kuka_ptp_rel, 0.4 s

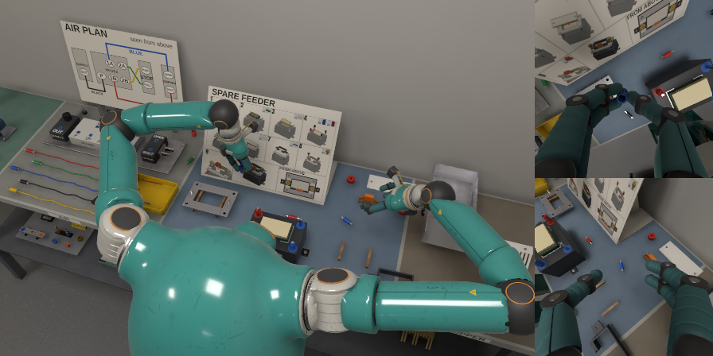R joints 67 108 -62 126 -56 38 -122, 410 -268 1044, 38 56 -74, 83 -56 0, 60, tips 0 -39 145, 12 38 146, -12 38 146. L joints 87 55 -52 120 -89 99 -39, 398 111 1053, 16 -6 -99, -52 -85 -3, 4, tips 0 12 145, 12 -10 146, -12 -9 146. Torso joints 481. Base. Camera -389 -274 2054, 59 23 -77, 33 -94 -3

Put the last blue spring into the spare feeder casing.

R: PTP_REL {A1 0.01, A2 0.07, A3 0.01, A4 0.05, A5 0.04, A6 -0.02, A7 -0.03}
R: GRIP(59.9)
L: PTP_REL {A1 7.64, A2 -14.04, A3 -5.46, A4 -2.95, A5 -0.76, A6 -0.41, A7 6.65}
L: GRIP(0.0)
